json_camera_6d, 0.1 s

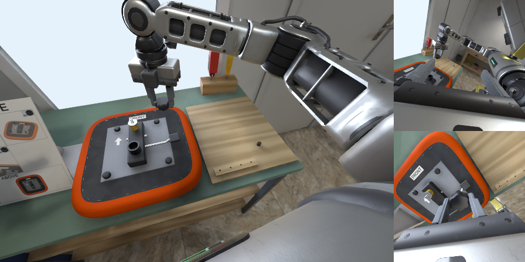R -100 -84 445, 0 64 76, 98 14 -12, 43. L -346 32 104, 83 -37 40, 55 51 -66, 110. Base. Head -21 50. Camera 516, 0 -64 -77
{"right": {"position": [-0.100, -0.084, 0.445], "rotation": [0.179, -0.752, 0.634, 0.984, 0.136, -0.117], "gripper": 0.043}, "left": {"position": [-0.346, 0.032, 0.104], "rotation": [-0.038, -0.772, -0.635, 0.550, 0.514, -0.658], "gripper": 0.110}, "base": [0.000, 0.000, 0.000], "head": [-0.371, 0.873]}

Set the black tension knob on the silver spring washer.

{"right": {"position": [-0.139, -0.087, 0.443], "rotation": [-0.108, -0.765, 0.634, 0.994, -0.078, 0.075], "gripper": 0.033}, "left": {"position": [-0.346, 0.032, 0.104], "rotation": [-0.038, -0.772, -0.635, 0.549, 0.514, -0.659], "gripper": 0.110}, "base": [0.000, 0.000, 0.000], "head": [-0.370, 0.873]}
